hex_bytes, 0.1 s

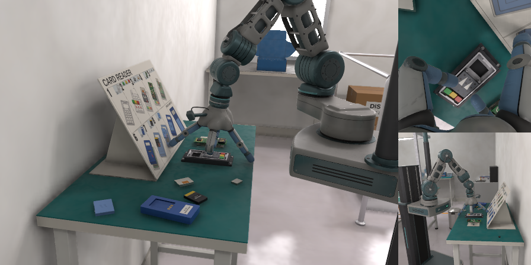R 48 412 1017, -11 99 2, 18 0 98, 40, tips 0 -29 128, 123 0 139, 0 30 128, -123 0 139. Base. Camera 429, 1 32 95, 100 -3 0

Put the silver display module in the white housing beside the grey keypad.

7F37CB7B58048007E4CFE800800800800800800800800800800800800800800800
